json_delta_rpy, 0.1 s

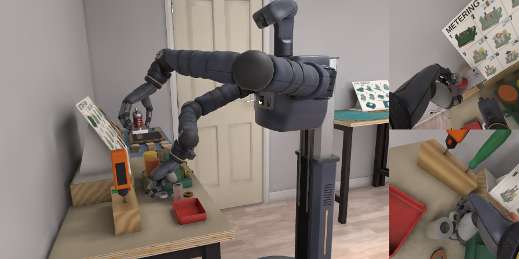R 563 98 9, 0 0 -100, 100 1 0, 15, tips 17 25 107, 17 67 107, 6 44 66, -10 40 59, -21 39 53. L 626 107 272, 0 0 -100, -100 -1 0, 38, tips 16 -21 124, 21 -74 126, 4 -74 126, -12 -74 122, -28 -70 109. Base. Camera 644 990 426, -22 -95 -20, -97 23 -5

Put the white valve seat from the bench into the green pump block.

{"right": {"position": {"x": -6.0, "y": -1.3, "z": 22.4}, "rotation": {"roll": -0.2, "pitch": 0.4, "yaw": -0.6}, "grip": 0.01, "middle": {"middle_x": 0.0, "middle_y": 1.0, "middle_z": -2.9}, "little": {"little_x": -0.4, "little_y": 1.1, "little_z": -1.3}}, "left": {"grip": 0.24}}
